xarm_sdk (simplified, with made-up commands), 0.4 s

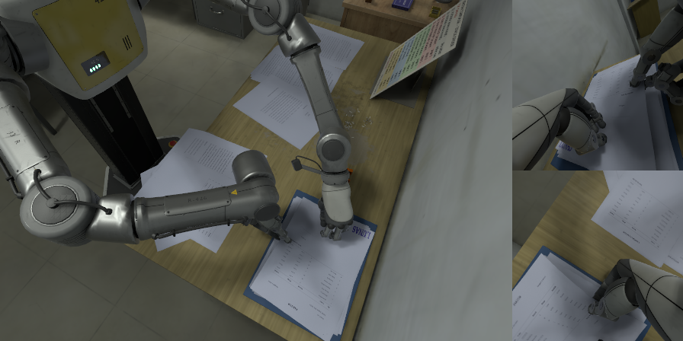R 743 -83 41, 80 5 -60, -60 -4 -80, 0, tips 17 40 136, 18 56 136, 7 47 80, -11 43 71. L 817 13 22, 4 -4 -100, -71 70 -5, 8, tips 17 -39 134, 26 -63 136, 7 -63 135, -11 -44 71. Base. Camera 829 -322 761, -30 43 -85, 82 57 0
right.set_servo_cartesian([742.9, -83.1, 41.3, -126.9, -0.1, -86.3])
right.set_gripper_position(0)
right.move_thumb(16.7, 40.0, 135.5)
right.move_index(18.0, 55.7, 135.6)
right.move_middle(6.8, 47.4, 79.7)
right.move_ring(-10.6, 43.4, 70.7)
left.set_servo_cartesian([816.5, 12.8, 22.0, -176.9, 0.1, -134.6])
left.set_gripper_position(63)
left.move_thumb(16.7, -39.0, 134.0)
left.move_index(25.8, -63.1, 135.6)
left.move_middle(6.7, -62.7, 135.3)
left.move_ring(-10.6, -43.7, 71.0)
base.move(0.0, 0.0, 0.0)

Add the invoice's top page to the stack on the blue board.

right.set_servo_cartesian([715.6, -87.4, 46.1, -141.0, -0.2, -86.2])
right.set_gripper_position(4)
right.move_thumb(17.9, 44.1, 132.3)
right.move_index(16.7, 67.9, 133.9)
right.move_middle(6.8, 47.0, 80.6)
right.move_ring(-10.6, 43.3, 71.3)
left.set_servo_cartesian([816.3, 13.8, 19.8, -176.9, 0.0, -134.7])
left.set_gripper_position(83)
left.move_thumb(15.7, -36.3, 134.9)
left.move_index(26.0, -62.3, 135.6)
left.move_middle(6.7, -62.2, 135.3)
left.move_ring(-10.6, -43.7, 70.6)
base.move(0.1, 0.1, 0.0)
